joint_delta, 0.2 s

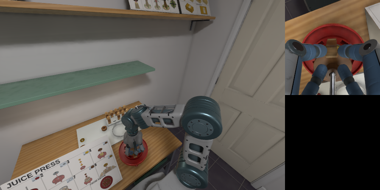R joints 89 -117 1 124 1 55 1, 326 -33 167, 0 -1 -100, 90 43 0, 34, tips 0 -26 158, 26 0 157, 0 26 157, -27 0 158. Torso joints 591. Base. Camera 14 114 782, 69 -46 -55, -55 -83 0

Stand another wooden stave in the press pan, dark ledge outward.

R468496496459511555527501t500500500i500500500m500500500r500500500 B500500500
